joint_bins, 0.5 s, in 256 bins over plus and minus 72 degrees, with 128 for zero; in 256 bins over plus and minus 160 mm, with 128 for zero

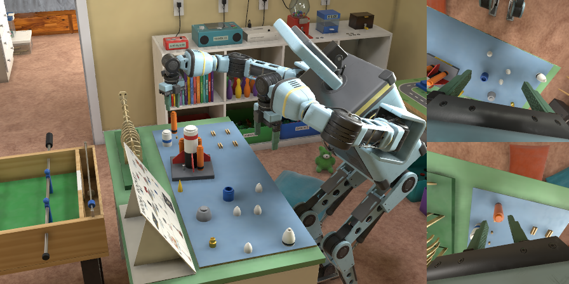R joints 131 62 -89 57 89 -97 -112, 568 -589 144, 0 0 -100, -96 -28 0, 43. L joints 148 21 -87 100 -67 97 -99, 455 45 261, 0 0 -100, 0 100 0, 110. Torso joints 278. Base. Camera 1272 1357 1096, -37 -79 -48, -91 42 0

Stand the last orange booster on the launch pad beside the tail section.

127 128 128 128 128 129 128 100 128 128 128 128 128 128 128 255 128 128 128 128
